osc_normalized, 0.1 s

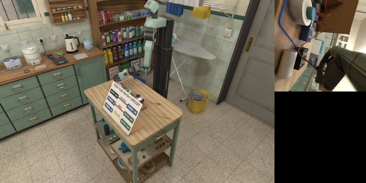R 613 183 126, 62 -67 -41, 76 64 9, 0, tips 22 43 128, 25 66 131, 8 54 75, -14 52 67. Base. Camera 1125 1675 1077, -38 -72 -58, -88 47 -1

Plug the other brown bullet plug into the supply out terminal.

[0.035, 0.000, -0.004, -0.036, -0.022, 0.000, 0.99, 0.000, 0.000, 0.000, 0.000, 0.000, 0.000, 0.000, 0.000, 0.000, 0.000, 0.000, 0.000, 0.000, 0.000, 0.000]
